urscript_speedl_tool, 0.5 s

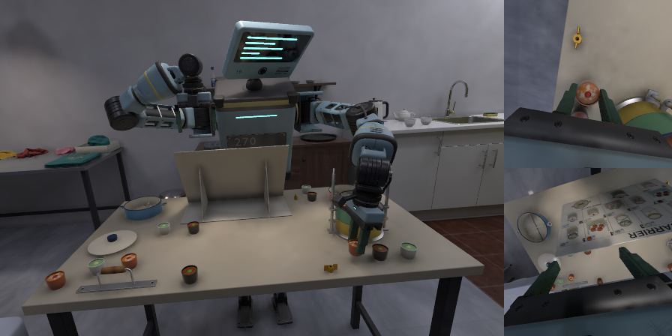R -200 122 936, -1 100 0, 100 1 6, 110. L 264 419 629, -13 99 -1, -8 0 100, 39. Base. Camera 1287, -1 29 96, 100 5 0

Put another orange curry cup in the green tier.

speedl(in_tool([0.000, 0.000, 0.000, 0.00, 0.00, 0.00]), a=5) # right
rq_move(0) # right
speedl(in_tool([-0.018, 0.113, -0.201, 0.10, 0.01, -0.80]), a=5) # left
rq_move(172) # left
set_base([0.000, 0.000, 0.000])
